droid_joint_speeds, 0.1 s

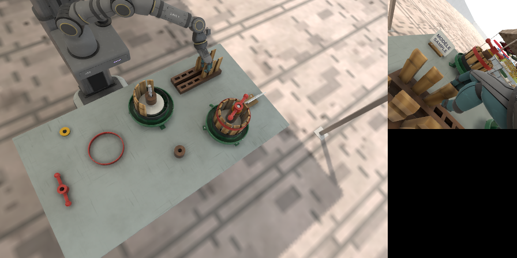R joints -56 56 3 55 -42 55 77, 455 465 875, 0 -1 -100, 100 0 0, 18, tips 13 24 105, 20 55 105, 6 55 105. Torso joints 507. Base. Camera 953 -88 1775, -25 32 -92, 56 82 13

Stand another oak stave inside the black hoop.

[-0.02, 0.06, 0.00, -0.10, 0.01, 0.04, -0.02, 0.88, 0.001, 0.016, 0.001, 0.000, -0.022, 0.001, 0.000, -0.022, 0.001, 0.000, 0.000, 0.000, 0.00]
